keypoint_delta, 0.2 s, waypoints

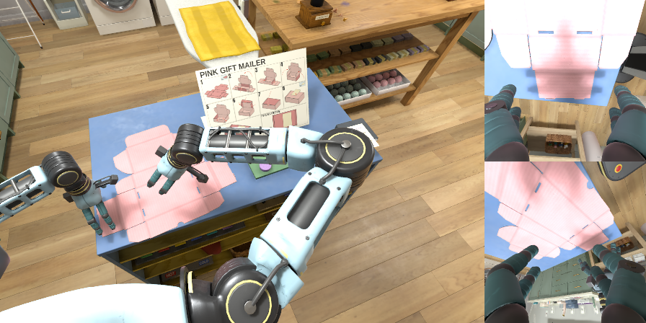R -204 635 383, -46 87 19, -38 0 -93, 78, tips 19 -46 131, 19 48 131, -19 48 131, -19 -48 131. L -419 756 332, 0 100 0, 44 0 -90, 112, tips 19 76 125, 19 -76 125, -19 -76 125, -19 76 125. Base. Camera 1627, 2 83 56, 100 -2 0

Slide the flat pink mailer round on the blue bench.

R500500500494500485506500514t500507500i500492500m500492500r500508500 L501506499500501500500500500t500496502i500505502m500505502r500494502
